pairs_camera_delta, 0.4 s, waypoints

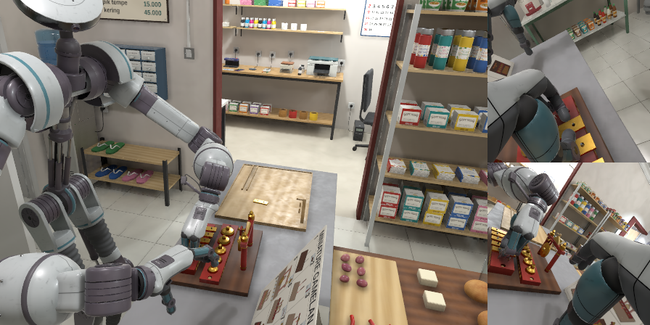R -130 293 866, 30 66 69, 60 -69 41, 119, tips 21 -14 152, 30 130 154, 6 130 154. L -164 283 1108, -14 89 43, 18 -41 90, 7, tips 24 -37 134, 27 -73 136, 9 -56 78. Base. Camera 1620, 4 -91 -41

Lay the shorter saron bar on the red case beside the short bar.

R: position x=+0 y=+0 z=+0 thumb thumb_x=+0 thumb_y=+0 thumb_z=+0 index index_x=+0 index_y=+0 index_z=+0 middle middle_x=+0 middle_y=+0 middle_z=+0 | L: position x=-1 y=+1 z=+0 rotation rx=+0.2 ry=+0.1 rz=-0.1 grip=+3 thumb thumb_x=+0 thumb_y=+3 thumb_z=+0 index index_x=+0 index_y=-3 index_z=+0 middle middle_x=+0 middle_y=+0 middle_z=+0 | base forward=+0 left=+0 turn_left=+0.0
